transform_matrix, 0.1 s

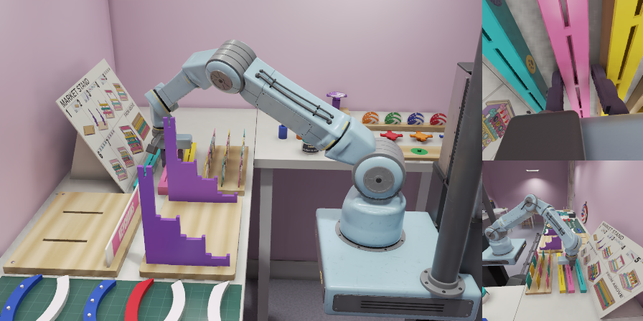R 613 -272 840, 0 0 -100, -100 -4 0, 36. Base. Camera 308 1057 1498, 6 -90 -44, -100 -6 0
matrix: 0.037 -0.999 -0.004 0.613 -0.999 -0.037 -0.002 -0.272 0.002 0.004 -1.000 0.840; gripper: 0.036
base: 0.000 0.000 0.000

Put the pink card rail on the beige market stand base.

matrix: 0.038 -0.999 -0.004 0.613 -0.999 -0.038 -0.002 -0.272 0.002 0.004 -1.000 0.840; gripper: 0.000
